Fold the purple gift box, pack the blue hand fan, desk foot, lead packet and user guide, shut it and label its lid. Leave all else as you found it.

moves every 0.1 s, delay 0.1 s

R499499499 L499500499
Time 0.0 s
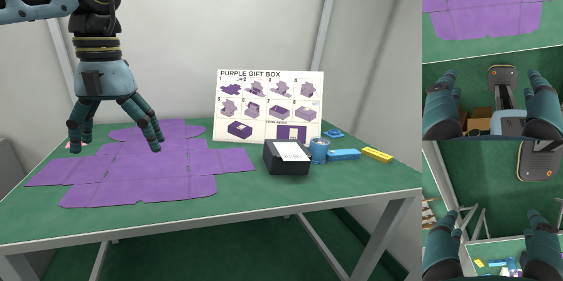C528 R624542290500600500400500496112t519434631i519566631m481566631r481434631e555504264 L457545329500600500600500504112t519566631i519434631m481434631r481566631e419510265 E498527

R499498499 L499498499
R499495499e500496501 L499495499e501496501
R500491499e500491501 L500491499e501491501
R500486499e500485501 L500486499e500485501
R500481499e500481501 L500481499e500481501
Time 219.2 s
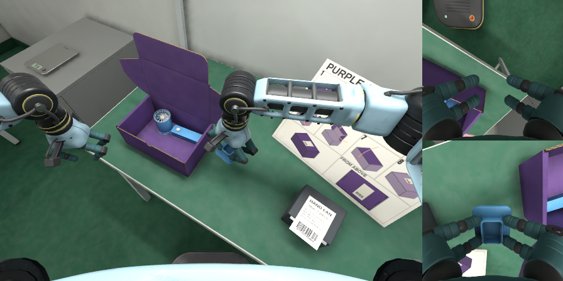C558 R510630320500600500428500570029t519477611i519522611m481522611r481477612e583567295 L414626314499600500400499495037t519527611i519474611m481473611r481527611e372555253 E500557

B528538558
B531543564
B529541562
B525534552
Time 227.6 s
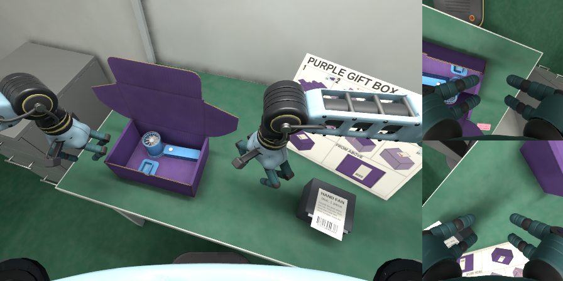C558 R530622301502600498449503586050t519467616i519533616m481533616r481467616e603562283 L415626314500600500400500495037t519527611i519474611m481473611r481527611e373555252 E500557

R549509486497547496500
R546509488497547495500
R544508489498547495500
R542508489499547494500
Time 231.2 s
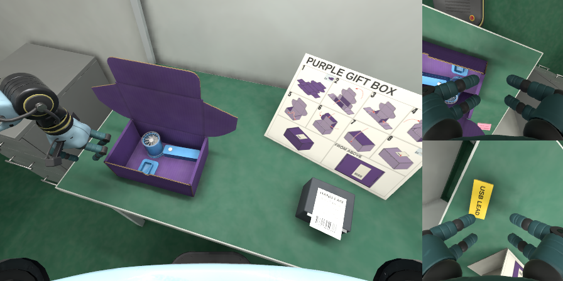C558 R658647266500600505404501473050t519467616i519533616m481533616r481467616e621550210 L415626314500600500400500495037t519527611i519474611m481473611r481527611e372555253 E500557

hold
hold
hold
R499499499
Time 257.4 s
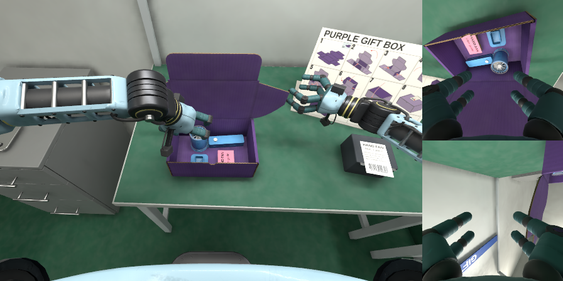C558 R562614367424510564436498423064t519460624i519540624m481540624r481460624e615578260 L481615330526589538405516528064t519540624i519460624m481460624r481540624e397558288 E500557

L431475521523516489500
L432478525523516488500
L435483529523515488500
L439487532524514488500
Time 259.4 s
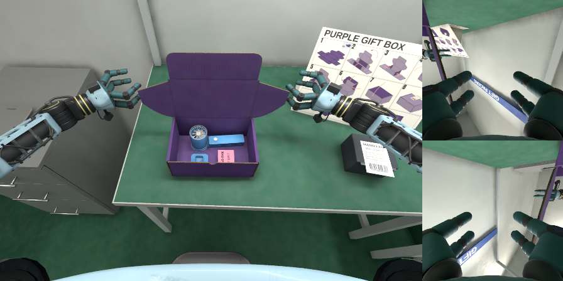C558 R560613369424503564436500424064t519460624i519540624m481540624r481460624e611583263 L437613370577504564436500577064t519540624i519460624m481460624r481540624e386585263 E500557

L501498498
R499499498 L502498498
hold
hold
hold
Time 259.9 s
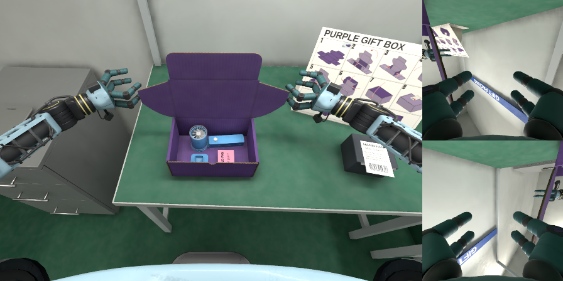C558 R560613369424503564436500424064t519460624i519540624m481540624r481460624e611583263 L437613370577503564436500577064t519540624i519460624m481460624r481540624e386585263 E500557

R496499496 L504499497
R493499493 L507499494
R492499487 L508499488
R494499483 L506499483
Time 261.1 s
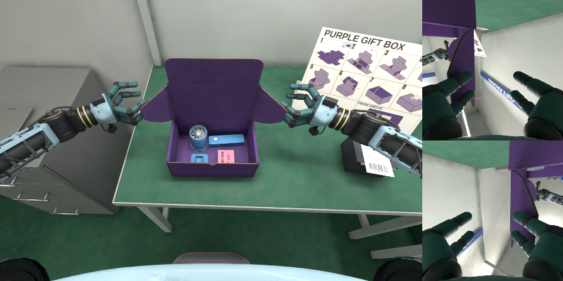C558 R550613352413504549451500413063t519460624i519539624m481540624r481460624e615580256 L447613353588504548452500588063t519540624i519461624m481460624r481540624e382583257 E500557

R466493490500471500500 L534493490500529500500
R464493497500471500500i500502501 L536493496500530500500i500498500
R463493502500473500500 L537493502500527500500
R465493505500477500500 L535493504500523500500
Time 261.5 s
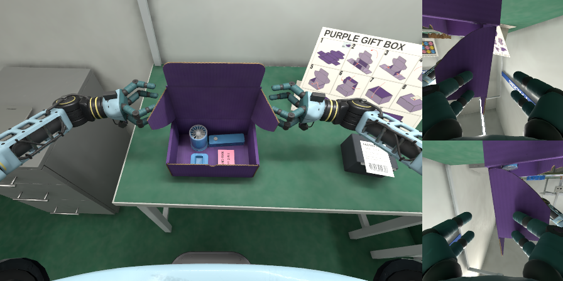C558 R538611348402503518482500402064t519460624i519540624m481541624r481460624e610582266 L459611349599504517483500599063t519540624i519461623m481460624r481540624e388584267 E500557

R469494504500485500500 L531494503500515500500i500497501
R474495501 L527496500i500499500
R478497498i500499499 L522497498i500501500
R482498497 L517498496
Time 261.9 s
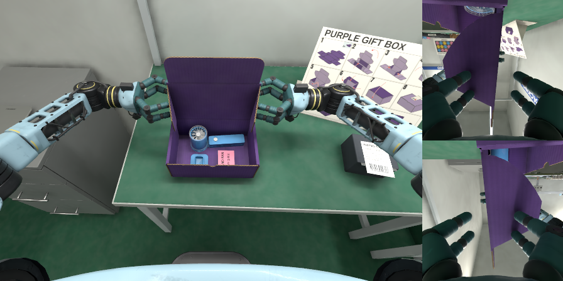C558 R529610349400503501499500400066t519460624i519542624m481540624r481460624e600583276 L468610349600503499501500600066t519540624i519458624m481460623r481540624e398585277 E500557

L511499497
R494500499
R498500499500500500500
hold
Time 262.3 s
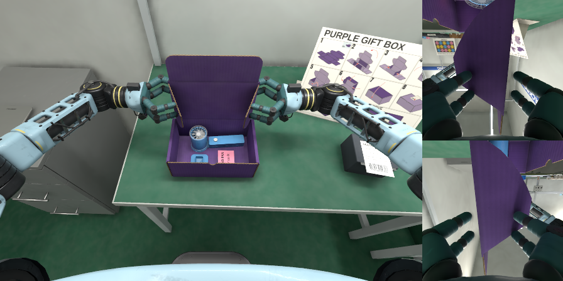C558 R525609349400503501499500400064t519460624i519540623m481540624r481460624e599584278 L472609349600503499501500600064t519540624i519460624m481460623r481540624e399585279 E500557

hold
hold
R489499501t500512488i500486487m500486487r500513487 L511500501t500488488i500514487m500514487r500487487
R480499502t500514487 L522500503500501500500t500486487
R473500504t500511489r500511489 L529500504t500489488i500511488r500489488
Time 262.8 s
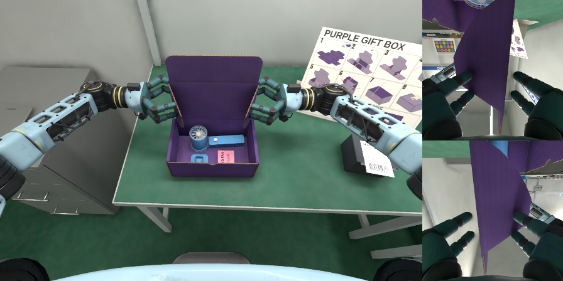C558 R524609349400503501499500400058t519463621i519537621m481538622r481463622e598584278 L473609350600503499501500600058t519537622i519463622m481462622r481537622e399586279 E500557

R474500504t500496503i500492494m500491494r500495503 L528499503t500494495i500508493m500509493r500505502
R478500502501501500500t500501500i500498500m500498500r500502500 L522499502501499500500t500500501i500503501m500503501r500497501
R483499500503501500500t500503498i500497500m500497500r500505498 L516499500503499500500
R488500496507501500500t500506496r500509495 L511500496507499500500t500497498i500503499m500503499r500490494
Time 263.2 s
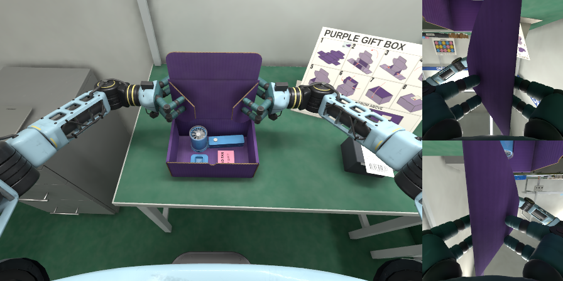C558 R516610350400503501499500400039t519470615i519525610m481525611r481469616e595585280 L482609351600503498502500600034t519526611i519475610m481475610r481530615e404587281 E500557

R493501492512501499500m500497499 L507501492512500500500m500504497r500493494
R496503485517500499500t500503498i500497498m500496498r500506497 L504502485518500500500r500496496
R498504479523500499500t500504497i500496497m500495497r500505496 L501504479523500500500t500494497i500507496m500507496r500493496
R498508474527500500500t500504497i500494496m500495496r500506496 L499507474527500499500i500507496m500506496r500494496
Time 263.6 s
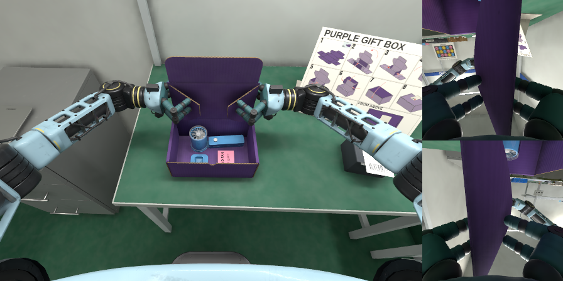C558 R513610349400504502499512401032t519476611i519523610m481523611r481476611e595586279 L485610349600504499501489599030t519523609i519477610m481478610r481522610e404588280 E500557

R499507480522500500500t500507497i500492495m500493495r500509495 L499507480522500499500t500495498i500507496m500506496r500493496
R500504488t500506497i500492496m500493496r500509495 L499505488t500501501i500499501m500498501r500500501
Rt500505498i500493497m500494497r500509495 Lm500496503r500501501
Rt500504499i500495499m500496499r500507497 Li500497502m500495503r500502501
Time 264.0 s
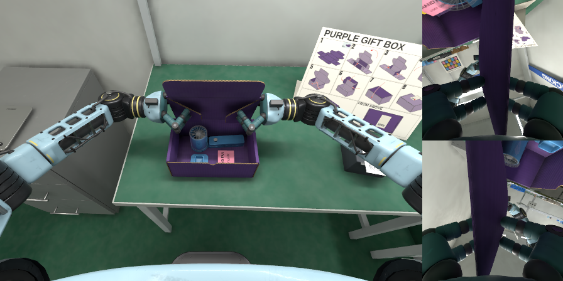C558 R512612342400503503499536407020t519482607i519517606m481517606r481481608e599589274 L485612343600503500501464593020t519518608i519482608m481483607r481519608e400591275 E500557

Rt500502500i500498501m500499501r500504499 Li500498501
R501500498t500500501i500501502m500502502r500502500 Lm500499500
R501499498500500500500r500501500 Lm500501500
R500499499
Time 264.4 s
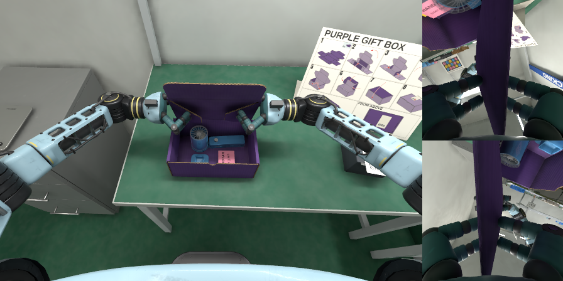C558 R513612342400503502499537407015t519484607i519515607m481515606r481483608e599589274 L485612343600503500501463593026t519520609i519479609m481478609r481521609e400591275 E500557

hold
hold
hold
R500504492508500500500i500501500r500501499 L500503492508500500500i500501500
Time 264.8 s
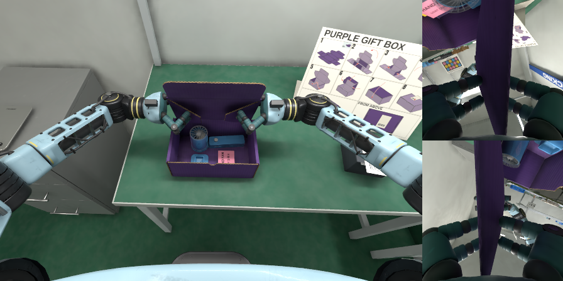C558 R513612342400503502499537407017t519483608i519516608m481516607r481482609e599589274 L485612343600503500501463593026t519520609i519478609m481479609r481521609e400591275 E500557

R500509486515500500500t500499500m500501500r500500499 L500507487515500500500
R500512481521500500500i500502501m500502501 L500510481521500500500
R500514480523500500500 L500512481523500500500
R500515481524500500500r500501500 L500513482523500500500
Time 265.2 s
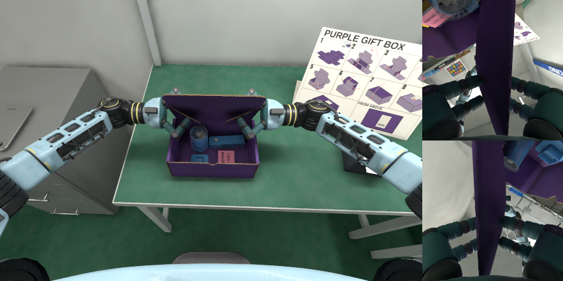C558 R513615338400503503499551414020t519482608i519517608m481517608r481480609e600590271 L485615339600503501501449586025t519520609i519479609m481479609r481521609e399592272 E500557

R500515484523500500500i500501501m500501501 L500514484522500499500i500501500
R500512488516500500500 L500510488516500499500
Lr500499500
Rm500501500r500501499
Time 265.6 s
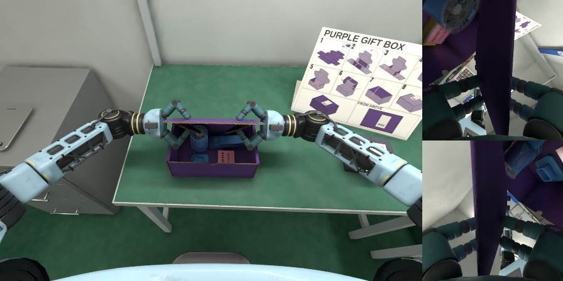C558 R513619334400503503499570428021t519481608i519519609m481518609r481480609e601594267 L485619334600502501501430572025t519520609i519479609m481479609r481521609e398595268 E500557

L501500499
hold
Rt500500501
Li500501499
hold
L500500499r500499499
Li500501500
hold
R499500499
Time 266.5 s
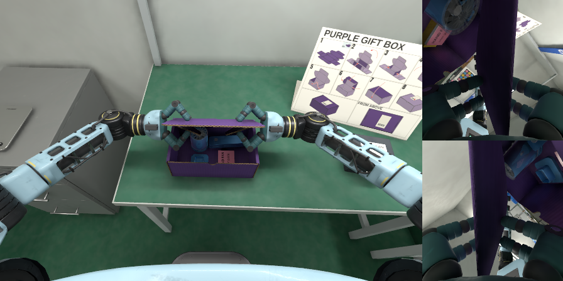C558 R513619334400503504499570429022t519481609i519519609m481519609r481479609e601594267 L485619334600502501501430571025t519520609i519480609m481479609r481521609e398596267 E500557

L500500500
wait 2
R499499500t500503498i500497498m500497499r500504498 L494500499t500509505i500491505m500491504r500509505
R499498501t500505496i500493496m500493496r500509496 L484500499t500520516i500473521m500478519r500526521
R499497502t500508494i500489493m500489493r500513492 L464500500t500531521i500460522m500470521r500535522
R500497502r500512493 L447498499500500501500r500524514
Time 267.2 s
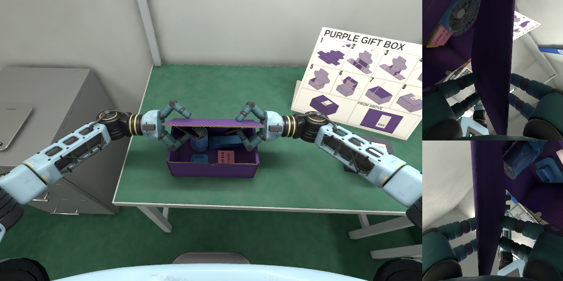C558 R512619334400502503499570429017t519483607i519516607m481515607r481482608e600594267 L482620334600502501501430571054t519534620i519464623m481467621r481535622e397596267 E500557

Rt500506498i500492496m500493497r500510495 L443494494499500506500i500482504m500479506r500515504
Rt500506498i500495499m500496500r500508497 L451487487497501514500t500507502i500497500m500486502r500506501
Ri500495500m500496501r500508497 L475477478495501524500i500503499m500494500
Ri500495499m500496500 L496467471492501533500m500501500
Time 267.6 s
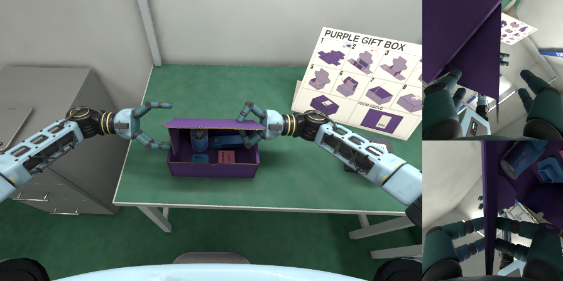C558 R513618335400503503499570429006t519489606i519510605m481510605r481488607e601594267 L465617332599511501507431573098t519555631i519441631m481441631r481556631e389590262 E500557

R501499499t500504497m500496498r500508495 L510459470490499539500t500501500m500503500
Ri500495497 L514454474490498541500
L514451482490496542500
L514450491490495542500
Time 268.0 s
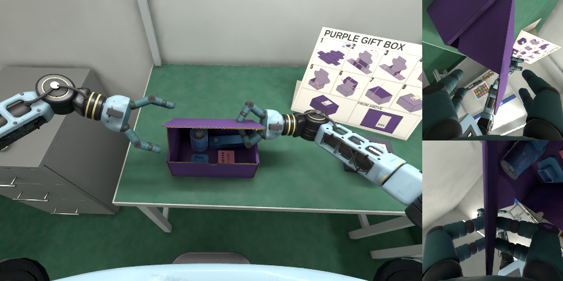C558 R513618335400502503499570429005t519489607i519510606m481509605r481488608e600594267 L467605323585552498533449580097t519557631i519444631m481443631r481557631e378572259 E500557

Rm500496498r500508494 L516450500490492542500
L519452508491490541500
L527457515492486540500
Re499501500 L536464520494483539500e570458568
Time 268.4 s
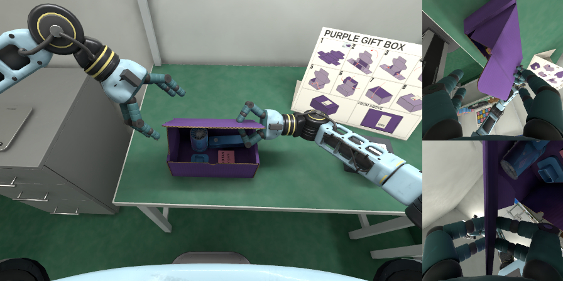C558 R513618335400502503499570429005t519489607i519510606m481509605r481488608e600594267 L471590323552585496543478588097t519557631i519443631m481443631r481557631e384563274 E500557

L549477523497478536500
L560490523500475532500
L566505518503474525500
L564516511505475518500
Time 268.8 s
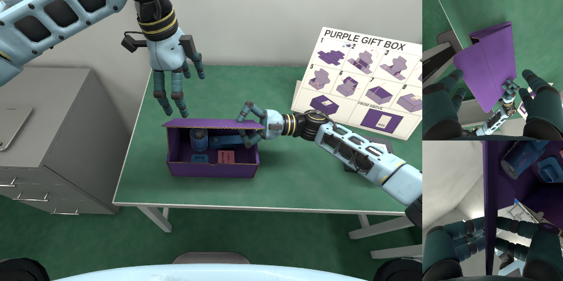C558 R512618334400502503499570429005t519489607i519510606m481509605r481488608e600594267 L486583331515599499524497597097t519557631i519443631m481443631r481557631e409549295 E500557

L551522500506480511500
L535525490505486506500
Rr500508493 L519528481
L507531477
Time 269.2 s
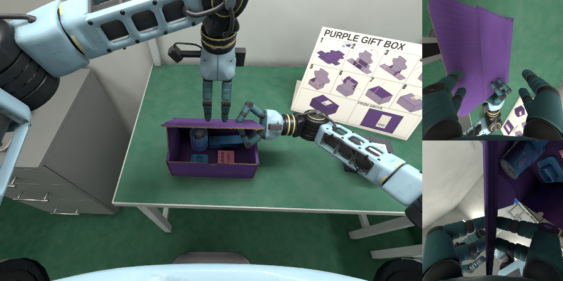C558 R512618334400502503499570429005t519489607i519510606m481509606r481488608e600594267 L501590332500600506503494600097t519557631i519443631m481443631r481557631e430546301 E500557

L501536478499499500500
Ri500495498r500508494 L499540484496500500500
Rr500507495 L499544493494500500500
L500546502494501500500
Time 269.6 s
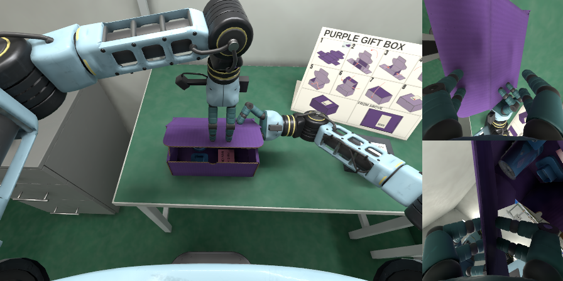C558 R512619334400502503499571429005t519489607i519510606m481511606r481490606e600594267 L503602326500600504501496600097t519557631i519444631m481442631r481557631e430551301 E500557

Ri500495497m500494497 L500545511492501500500
Rr500506495 L500542517489500500500i500501501m500502501
L499533517487500500500m500503501
L499523513487500500500m500504501
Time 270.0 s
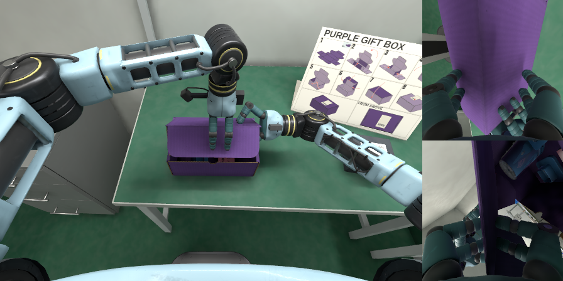C558 R512619334400502503499571429005t519489607i519510606m481511606r481490607e600594267 L503616329500600492501508600100t519557631i519441630m481441630r481557631e433558301 E500557

Rt500505496 L499513507491500500500i500504502
Lm500505501
Li500505502
Li500505501m500506502
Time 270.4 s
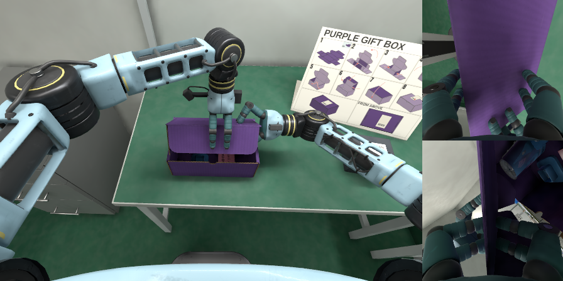C558 R512619334400502503499570429005t519489606i519510606m481511606r481490607e600594267 L503620332499598481501519598100t519557631i519441631m481441630r481557631e438562301 E500557

Li500505501
Li500505501m500506502
Lm500506501
Lm500506501
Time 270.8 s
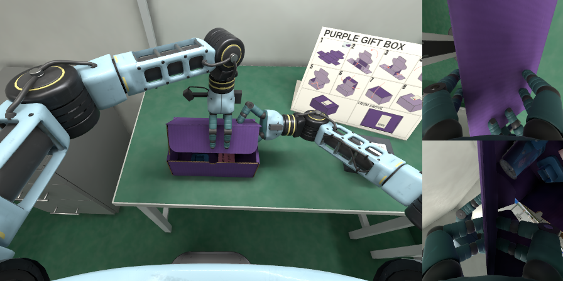C558 R512619334400502503499570429005t519489606i519510606m481511606r481490607e600594267 L503620332499598481501519598098t519557631i519443631m481442631r481557631e438562301 E500557

Li500505500
hold
hold
Rr500506495
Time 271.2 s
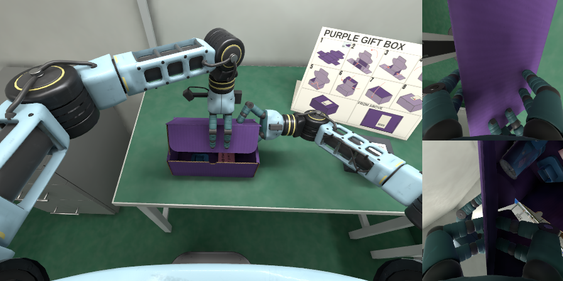C558 R512618335400502503499570429005t519489606i519510606m481510606r481489607e600594267 L503620332499598482501518598096t519557631i519444631m481444631r481557631e438562301 E500557

R502499498t500502498i500498499m500498499r500503498
R506499498t500499500i500501500m500501500r500499500 L499500500i500503501
R517499498t500498500i500502500m500502500r500498500
R528499498t500496500i500504500m500504500r500496500 Li500502501
R541500498t500488501i500512501m500512501r500488500
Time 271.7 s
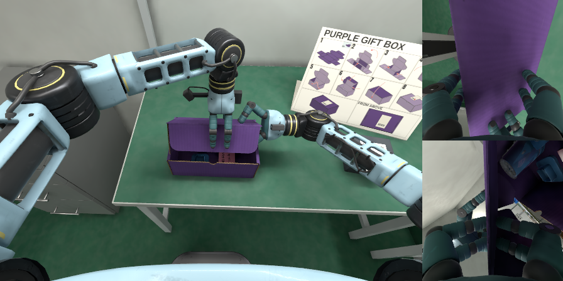C558 R514618334400502503499570429008t519488607i519512607m481512606r481488608e601594266 L503620332500598482501518598096t519557631i519445631m481444631r481557631e438562301 E500557

R549500498t500488504i500515503m500516504r500487503 L499501500500501499500
R552497498t500490503i500515503m500514504 L500503500500502499500
R550494498t500495502i500506502m500506502 L500504501501502500500
R543489497t500498501m500501501 L500508502502502500500i500502501
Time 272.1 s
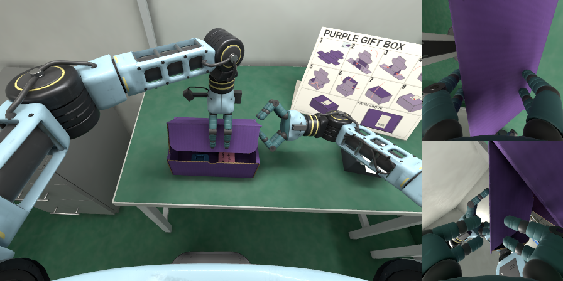C558 R530618334400502504499570429033t519476610i519525609m481525610r481476610e605590263 L503620332500598482502518598097t519557631i519444631m481444631r481557631e438562301 E500557

R534488498i500501501 L500510503503501500500
R521490498
L499505501i500502500m500504501
hold
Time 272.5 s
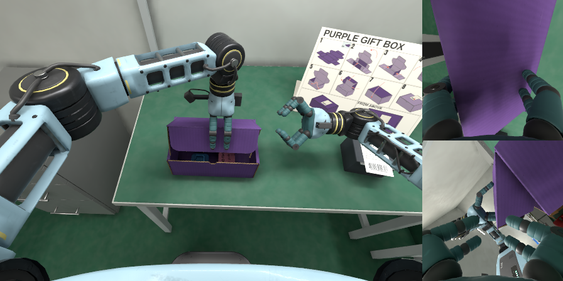C558 R542615334400502504499570429037t519474610i519526611m481526610r481474610e609587261 L503623333499599484503516599097t519557631i519443631m481444631r481557631e439563301 E500557

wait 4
R498500500 Li500503501
hold
Lt500499500
Lt500499499m500505500
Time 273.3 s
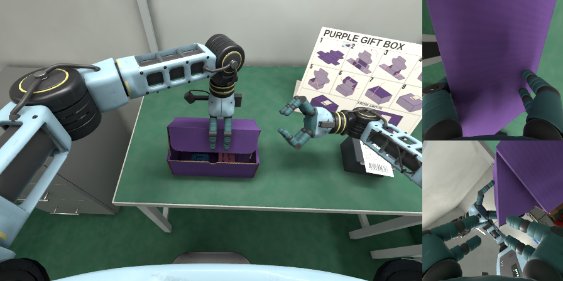C558 R543615334400502503499570429037t519474611i519527611m481526610r481474610e609587261 L503623333499599484503516599098t519557631i519443631m481443631r481557631e438563301 E500557

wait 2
Li500504500m500505501
Rr500499501 Lt500500501
Rt500495507i500505507m500505507r500494507
Rt500483516i500517516m500518516r500482516
Rt500470519i500531519m500531519r500469519 Li500503501
Rt500467512i500530514m500530514r500470514 Lm500505502
